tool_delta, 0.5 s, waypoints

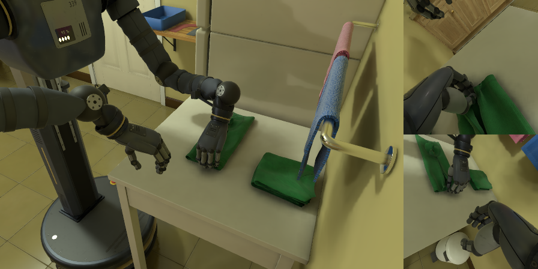R -117 494 510, 1 100 -1, 98 0 20, 34, tips 15 22 124, 21 71 125, 4 71 125, -12 71 122, -28 74 109. L 37 608 653, 3 100 6, 47 -7 88, 0, tips 16 -46 120, 21 -59 124, 4 -59 124, -12 -59 122, -28 -61 110. Base. Camera 1422, 2 61 79, 100 -4 0

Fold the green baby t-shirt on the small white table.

R500501500500500500501t500501500i500500500m500500500r500500500l500499500 L500505505499500500500t501492497i500508498m500503500r500503500l501503500
